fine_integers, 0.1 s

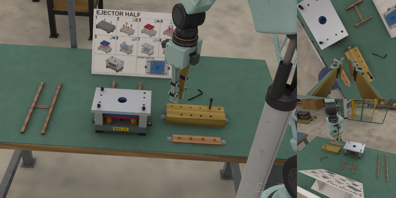R 605 236 154, -1 2 -100, 69 -72 -2, 22. Base. Camera -533 551 1069, 77 -14 -63, -14 -99 5
60544,23635,15364,-28996,-11609,-13,2172,0,0,0

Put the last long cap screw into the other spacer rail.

62058,17965,14475,-28948,-12242,-26,2172,-2,-9,0
